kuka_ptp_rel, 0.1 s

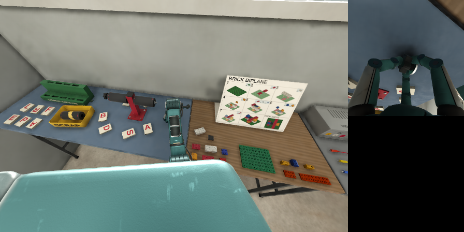R joints -93 33 92 -7 -86 -161, 53 524 26, -10 3 -99, -27 -96 0, 18, tips 0 -16 149, 16 9 150, -16 9 150. Torso joints 565. Base. Head 86 52. Camera 35 75 653, 4 61 -79, 100 -7 0

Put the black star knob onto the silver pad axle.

PTP_REL {A1 0.05, A2 0.32, A3 1.16, A4 -0.28, A5 -1.07, A6 0.89}
GRIP(15.2)
SET_index({index_x 1.0, index_y 0.0, index_z 0.0})
